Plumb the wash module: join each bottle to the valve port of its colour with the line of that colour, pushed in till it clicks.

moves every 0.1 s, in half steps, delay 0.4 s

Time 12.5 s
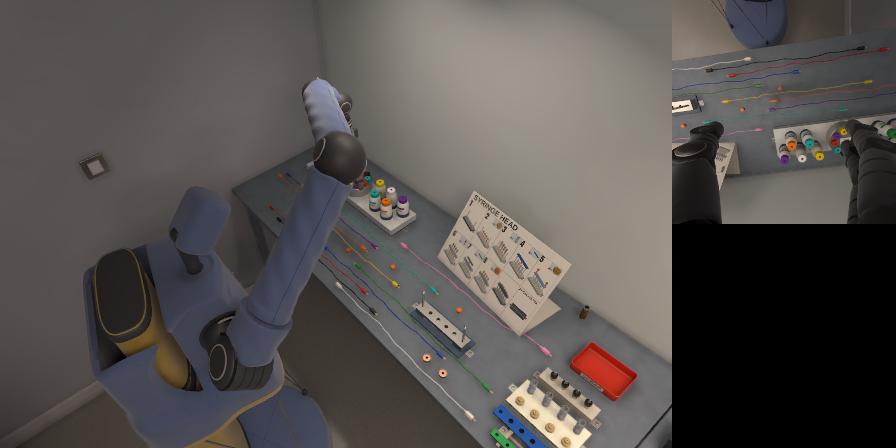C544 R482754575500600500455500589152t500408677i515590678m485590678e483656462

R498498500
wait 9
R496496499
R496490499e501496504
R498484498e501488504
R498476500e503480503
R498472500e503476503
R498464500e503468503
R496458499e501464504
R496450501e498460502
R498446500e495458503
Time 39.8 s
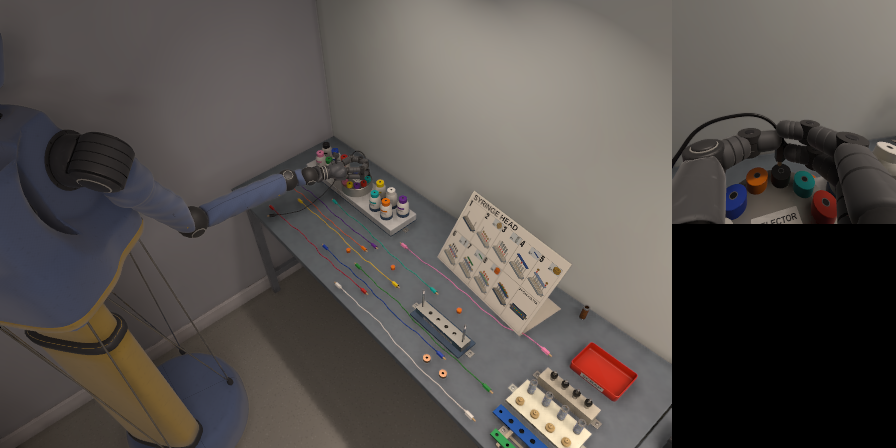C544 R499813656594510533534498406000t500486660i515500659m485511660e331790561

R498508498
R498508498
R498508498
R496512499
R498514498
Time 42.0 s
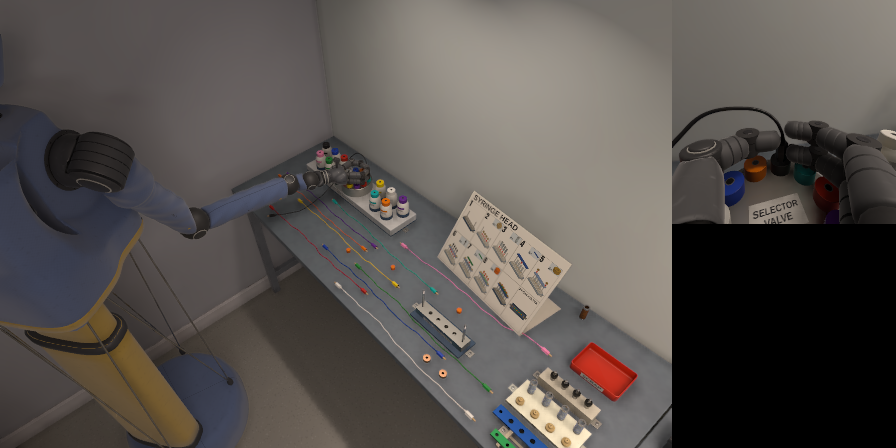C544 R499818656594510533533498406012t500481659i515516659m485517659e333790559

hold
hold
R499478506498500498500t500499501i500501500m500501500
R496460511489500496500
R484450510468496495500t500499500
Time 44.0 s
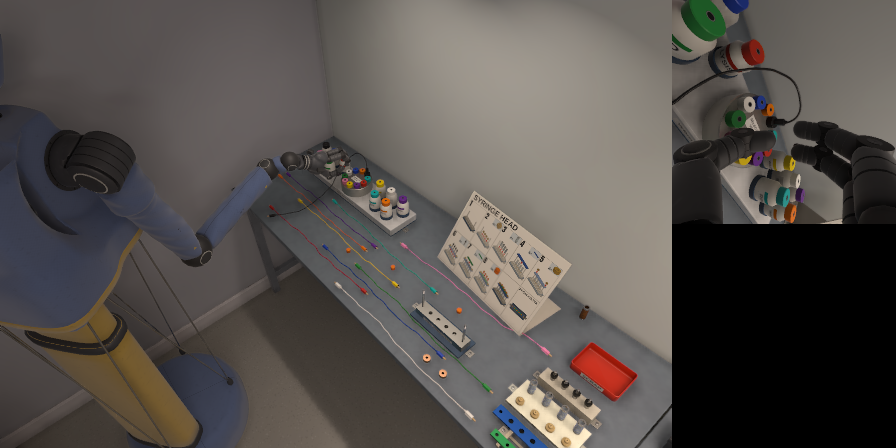C544 R472807649578549538548413513019t500479659i515520660m485520660e341802530

R456506477443452494500
R456506477445450493500
R456506477448448495500
R454504477450444494500
R454506477452442496500
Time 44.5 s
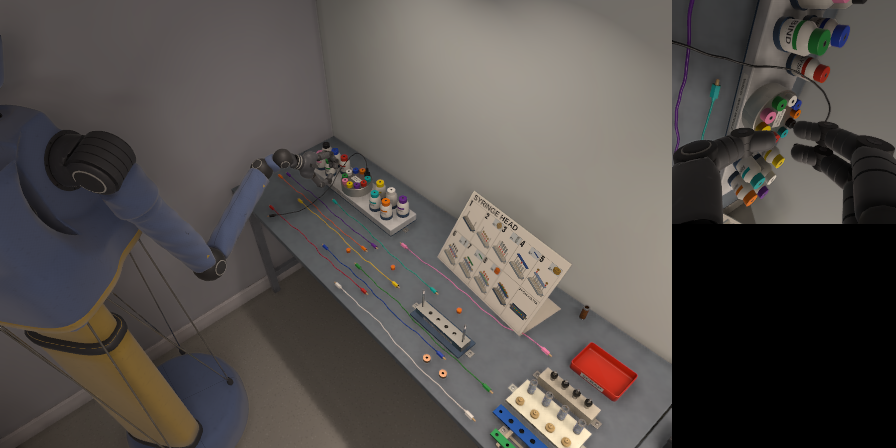C544 R459810643566565538523435572019t500479659i515520660m485520660e361802514

R455506479454442498500
R452506478456440497500
R452506478458438497500
R452508478460436496500
R453510480463436498500
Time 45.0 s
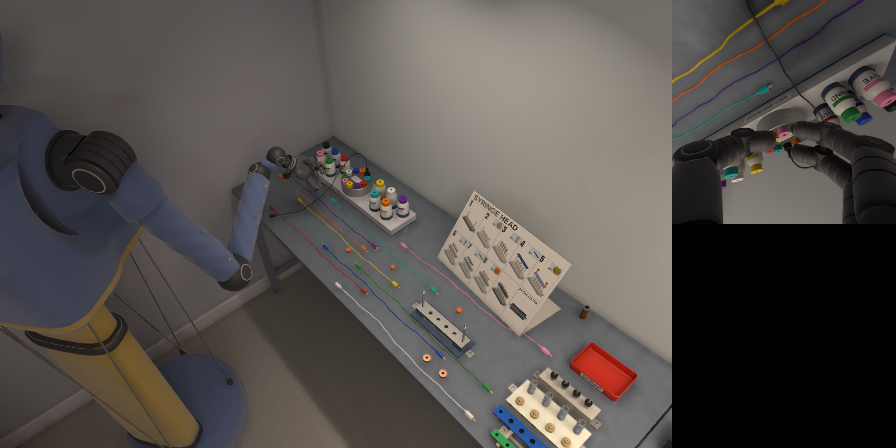C544 R446813637552578534475476594019t500479659i515520660m485520660e382797499

R451512480465436499500
R448512478465434499500
R448514478467434501500e429516530
R448514478470434502500e429514532
R448516478472432502500e428512534
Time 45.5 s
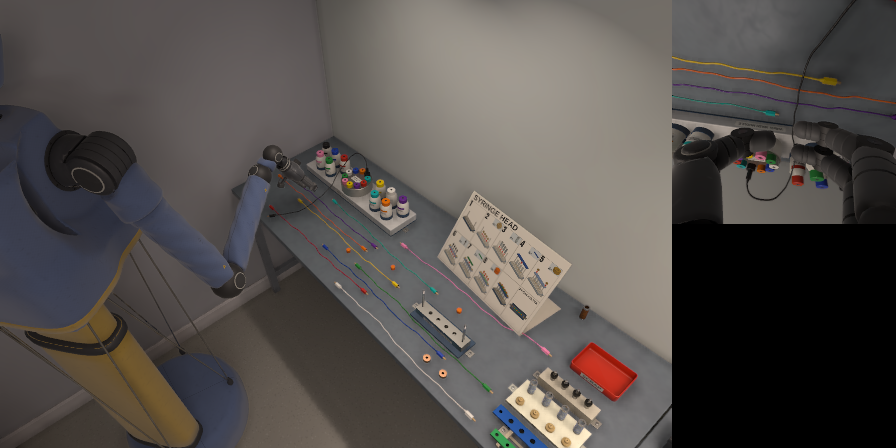C544 R433817631536589528425509566019t500479659i515520660m485520660e368802498

R448518476474430504500e431510533
R446522477475432505500e434506535
R444524475475432505500e436504534
R445528475477436507500e443502531
R448532476480442511500e452500525
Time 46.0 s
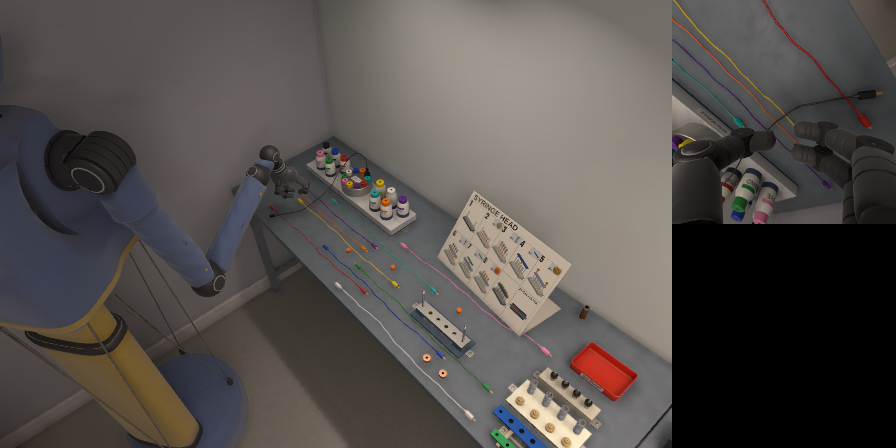C544 R419822625519596520402519504019t500479659i515520660m485520660e348806505

R453536480484454510500
R463540481485472507500
R477534487489490504500
R488522490495500503500
R495510495
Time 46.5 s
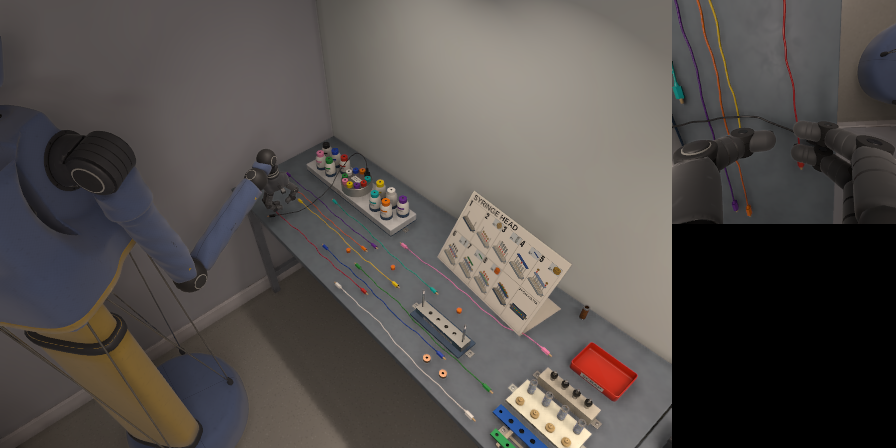C544 R404830618503600507417507445019t500479659i515520660m485520660e333806511

R498502498500502500500
hold
R498496498
hold
hold
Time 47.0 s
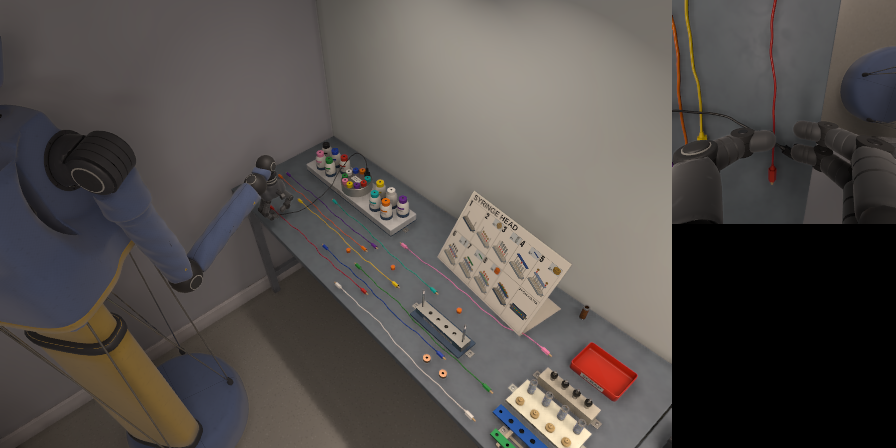C544 R400838616500600500421500438019t500479659i515520660m485520660e332806510

hold
R493492504
R486490509
R477492515
R473496518
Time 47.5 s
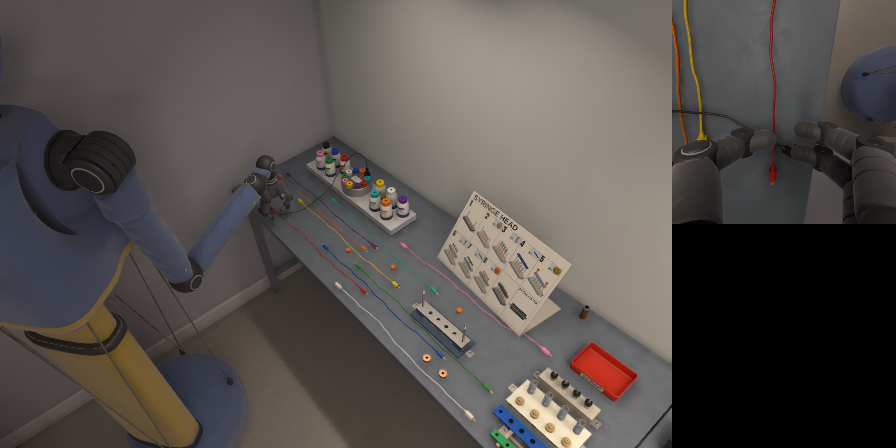C544 R400838616500600500421500439019t500479659i515520660m485520660e332806510

R479500515
R487504507
R494502501
hold
hold
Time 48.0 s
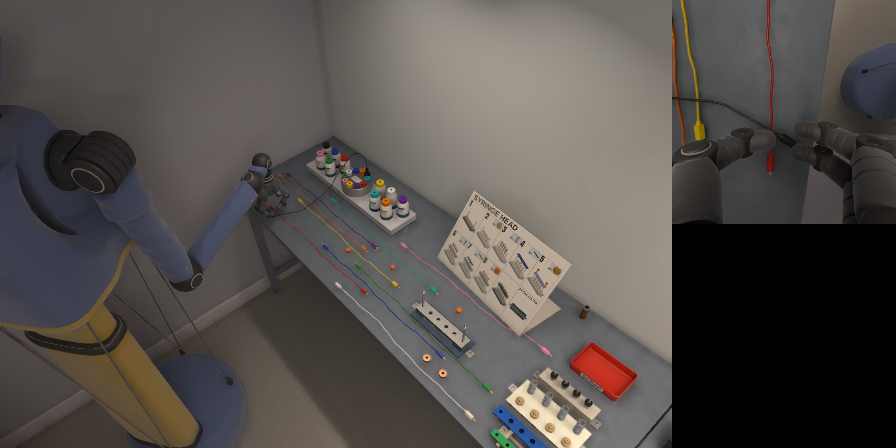C544 R395837620500600500421500439019t500479659i515520660m485520660e332806511

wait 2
R498496500500510500500
R498494500500522500500
R498492498500540500500
R498494498500556500500
R498494500500566500500
